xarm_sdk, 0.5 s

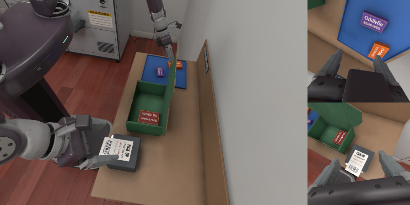R 409 -264 248, 52 38 -76, 58 -81 -1, 94. L 562 307 131, 43 -13 -89, -27 93 -26, 80. Base. Camera 520 -401 656, 0 58 -81, 98 14 10
right.set_servo_cartesian([409.1, -264.2, 247.5, -179.5, -40.3, 35.2])
right.set_gripper_position(850)
left.set_servo_cartesian([562.3, 306.9, 131.3, -163.7, 21.3, -157.5])
left.set_gripper_position(720)
base.move(0.0, 0.0, 0.0)

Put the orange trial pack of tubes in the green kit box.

right.set_servo_cartesian([409.6, -265.3, 246.9, -179.4, -40.3, 35.2])
left.set_servo_cartesian([611.5, 378.9, 124.4, -179.8, 29.5, -163.7])
base.move(-0.1, -0.2, 0.0)
